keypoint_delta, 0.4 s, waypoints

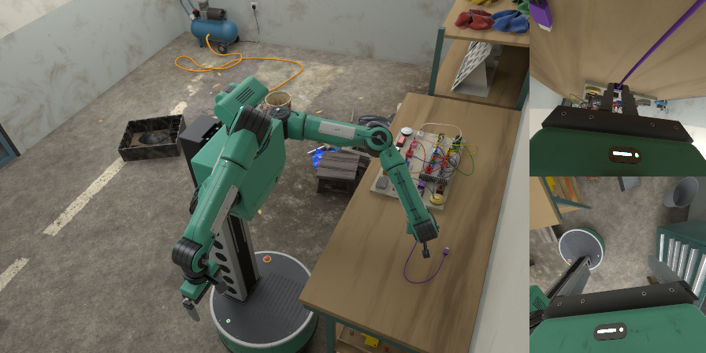R -287 1052 642, 0 100 0, -48 0 -88, 110. L 458 1406 1124, 17 71 68, -97 1 24, 15. Base. Camera 1471, -8 68 73, 99 12 0

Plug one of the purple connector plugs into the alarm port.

R500500500501500500501500500 L512372535463544431450544450 B500500500
